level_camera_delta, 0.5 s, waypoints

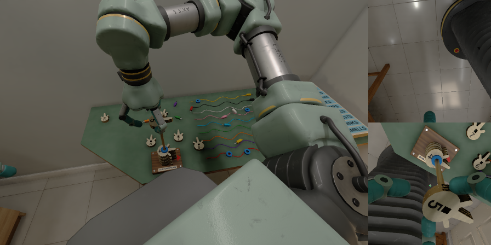R -94 332 273, 2 100 0, 98 -2 21, 50, tips 0 -32 137, 30 15 138, -29 15 138. L -380 258 54, 0 100 0, 83 0 56, 142, tips 0 82 147, 71 -41 147, -71 -41 147. Base. Head -34 50. Camera 597, 0 77 64, 100 0 0

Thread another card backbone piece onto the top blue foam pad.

R501520500499500502496t500500500i497500499m504499499 L501500500500500500500 B500500500
